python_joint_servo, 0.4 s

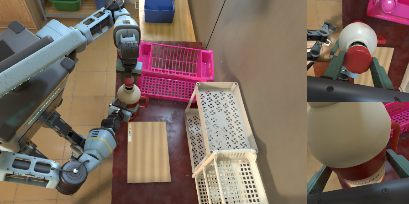R joints 91 -13 -112 78 -139 6 -148, 309 325 132, -9 90 -42, 100 9 -2, 107. L joints 95 85 -60 140 -82 99 164, 307 351 304, -1 0 -100, 95 32 -1, 49. Torso joints 434. Base. Camera 627 -236 1211, -15 50 -85, 90 43 9
right.servo_j([1.583, -0.229, -1.958, 1.360, -2.420, 0.101, -2.591])
right.gripper.move(0.107)
left.servo_j([1.655, 1.491, -1.053, 2.446, -1.435, 1.722, 2.855])
left.gripper.move(0.049)
torso.move(0.434)
base.move(0.000, 0.000, 0.000)

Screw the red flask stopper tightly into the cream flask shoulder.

right.servo_j([1.583, -0.229, -1.958, 1.359, -2.419, 0.099, -2.590])
right.gripper.move(0.098)
left.servo_j([1.592, 1.505, -1.094, 2.457, -1.513, 1.655, 2.887])
left.gripper.move(0.040)
